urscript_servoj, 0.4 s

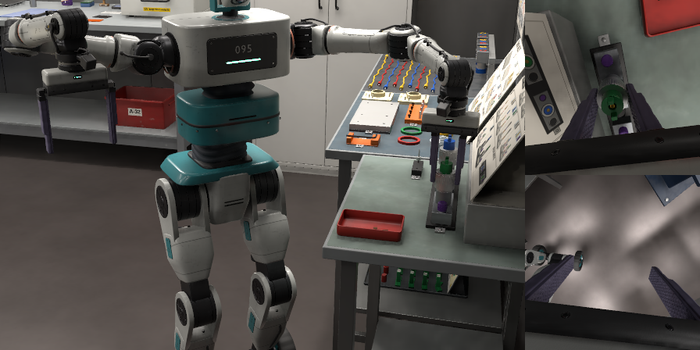R joints 11 105 5 103 108 -102 14, 342 -487 246, 0 0 -100, 0 -100 0, 128. L joints 96 34 -100 53 98 -87 -28, 607 321 105, 0 0 -100, -72 -69 0, 46. Torso joints 388. Base. Camera 1883 -815 771, -83 42 -37, 45 89 -1
servoj([0.1926, 1.8256, 0.0915, 1.7993, 1.8873, -1.7864, 0.2504]) # right
rq_move(0) # right
servoj([1.6729, 0.5934, -1.7520, 0.9296, 1.7131, -1.5224, -0.4803]) # left
rq_move(163) # left
set_torso([0.388])
set_base([0.000, 0.000, 0.0000])

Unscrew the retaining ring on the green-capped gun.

servoj([0.1870, 1.8290, 0.0959, 1.7976, 1.8901, -1.7852, 0.2499]) # right
servoj([1.6994, 0.5868, -1.8120, 0.9230, 1.7593, -1.5009, 0.3591]) # left
rq_move(183) # left
set_base([0.000, 0.000, 0.0005])
